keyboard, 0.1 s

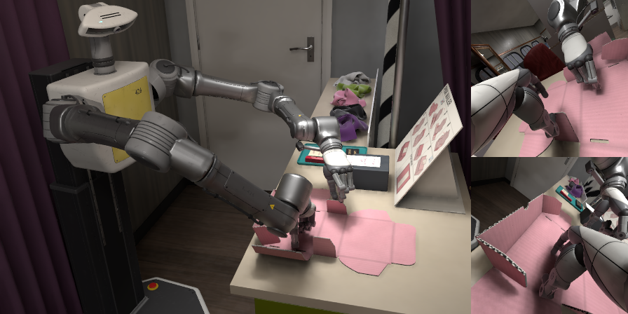R 123 724 1035, 1 100 1, 34 -1 94, 29, tips 15 20 122, 16 83 124, 7 47 80, -11 43 71. L 246 664 1121, 5 93 -38, -11 38 92, 23, tips 16 -26 122, 16 -83 123, 7 -47 80, -11 -43 71. Base. Camera 1581, -3 41 91, 100 7 0

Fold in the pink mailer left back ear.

R> z6 L> a4 f5 s9 k4 e1 z6 thumb 0 2 1
